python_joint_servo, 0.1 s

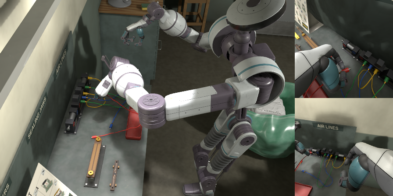R joints 8 50 27 128 64 -86 40, 520 -429 331, 11 42 -90, 97 -25 0, 11, tips 24 36 133, 26 81 135, 9 54 93. L joints 96 14 -99 93 61 -78 146, 703 -160 193, 6 -50 -87, -58 -72 38, 1, tips 24 -41 134, 27 -70 135, 9 -56 78. Torso joints 553. Base. Camera 653 1235 1464, -11 -72 -68, -99 10 5
right.servo_j([0.146, 0.865, 0.475, 2.229, 1.116, -1.504, 0.704])
right.gripper.move(0.011)
right.move_thumb(0.024, 0.036, 0.133)
right.move_index(0.026, 0.081, 0.135)
right.move_middle(0.009, 0.054, 0.093)
left.servo_j([1.674, 0.251, -1.734, 1.617, 1.068, -1.370, 2.541])
left.gripper.move(0.001)
left.move_thumb(0.024, -0.041, 0.134)
left.move_index(0.027, -0.070, 0.135)
left.move_middle(0.009, -0.056, 0.078)
torso.move(0.553)
base.move(0.000, 0.000, 0.000)

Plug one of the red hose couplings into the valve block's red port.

right.servo_j([0.144, 0.863, 0.475, 2.227, 1.116, -1.503, 0.703])
left.servo_j([1.601, 0.181, -1.733, 1.465, 1.053, -1.366, 2.659])
left.gripper.move(0.000)
left.move_thumb(0.029, -0.069, 0.116)
left.move_index(0.033, -0.045, 0.117)
left.move_middle(0.009, -0.055, 0.078)
